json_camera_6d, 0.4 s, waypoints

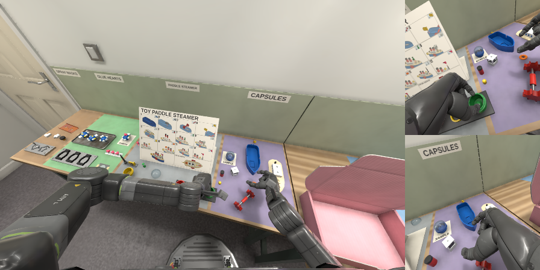R 237 193 627, -45 3 89, 79 -45 41, 40, tips 15 9 125, 15 84 126, 6 44 74, -10 40 66, -21 39 59. L 32 250 630, 22 69 68, -14 72 -68, 11, tips 15 -29 124, 15 -66 125, 7 -44 72, -10 -41 65, -21 -40 59. Base. Head -1 46. Camera 677, 0 -70 -72
{"right": {"position": [0.237, 0.193, 0.627], "rotation": [-0.411, -0.894, -0.176, 0.793, -0.446, 0.415], "gripper": 0.040, "thumb": [0.015, 0.009, 0.125], "index": [0.015, 0.084, 0.126], "middle": [0.006, 0.044, 0.074], "ring": [-0.010, 0.040, 0.066], "little": [-0.021, 0.039, 0.059]}, "left": {"position": [0.032, 0.250, 0.630], "rotation": [0.965, -0.060, -0.256, -0.137, 0.717, -0.684], "gripper": 0.011, "thumb": [0.015, -0.029, 0.124], "index": [0.015, -0.066, 0.125], "middle": [0.007, -0.044, 0.072], "ring": [-0.010, -0.041, 0.065], "little": [-0.021, -0.040, 0.059]}, "base": [0.000, 0.000, 0.000], "head": [-0.011, 0.801]}

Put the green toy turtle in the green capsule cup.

{"right": {"position": [0.237, 0.193, 0.627], "rotation": [-0.412, -0.894, -0.175, 0.793, -0.447, 0.414], "gripper": 0.040, "thumb": [0.015, 0.009, 0.125], "index": [0.015, 0.085, 0.126], "middle": [0.006, 0.044, 0.074], "ring": [-0.010, 0.040, 0.065], "little": [-0.021, 0.039, 0.060]}, "left": {"position": [0.023, 0.203, 0.595], "rotation": [0.965, -0.060, -0.256, -0.137, 0.716, -0.684], "gripper": 0.011, "thumb": [0.015, -0.029, 0.124], "index": [0.015, -0.065, 0.125], "middle": [0.007, -0.044, 0.074], "ring": [-0.010, -0.040, 0.066], "little": [-0.021, -0.040, 0.059]}, "base": [0.000, 0.000, 0.000], "head": [-0.011, 0.801]}
